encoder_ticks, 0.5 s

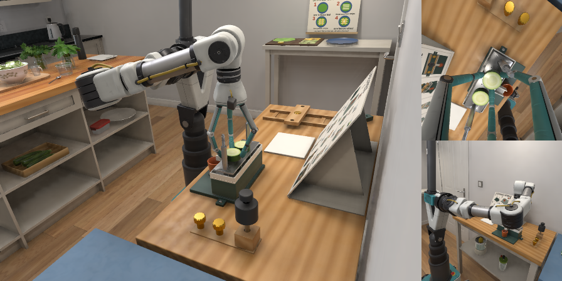R joints 140 84 -118 101 -83 105 17, 433 -454 119, 0 0 -100, -100 0 0, 43, tips 0 -28 200, 25 14 199, -24 14 199. Torso joints 270. Base. Camera 786 -1133 539, -47 76 -44, 87 49 -8
3644,2998,711,3197,1106,3245,2243,43,0,-28,200,25,14,199,-24,14,199,270,0,0,2048

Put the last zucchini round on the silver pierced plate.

3633,3003,708,3202,1101,3233,2242,42,0,-29,199,24,15,199,-24,14,200,270,0,0,2048
